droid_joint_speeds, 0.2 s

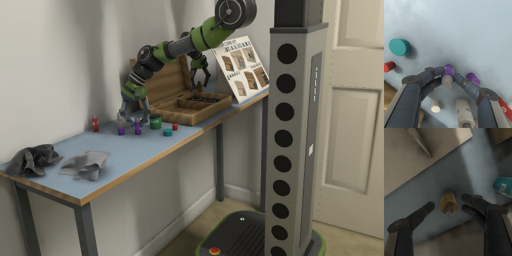R joints 5 14 54 -37 -86 -61, 483 -320 46, 0 1 -100, 43 90 1, 50, tips 0 -34 146, 12 33 147, -12 33 147. L joints 6 -17 88 -36 -44 -120, 369 293 47, 0 0 -100, 71 71 0, 15, tips 0 18 145, 12 -14 147, -12 -15 147. Torso joints 845. Base. Camera -477 1200 443, 53 -78 -33, -84 -54 -4

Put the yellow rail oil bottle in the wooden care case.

[0.00, 0.00, 0.01, 0.00, 0.00, 0.00, 0.60, 0.000, 0.000, 0.000, 0.000, 0.000, 0.000, 0.000, 0.000, 0.000, -0.01, -0.13, 0.48, 0.18, -0.30, -0.26, 1.00, 0.000, 0.000, 0.000, 0.000, 0.000, 0.000, 0.000, 0.000, 0.000, 0.000, 0.000, 0.000, 0.00]
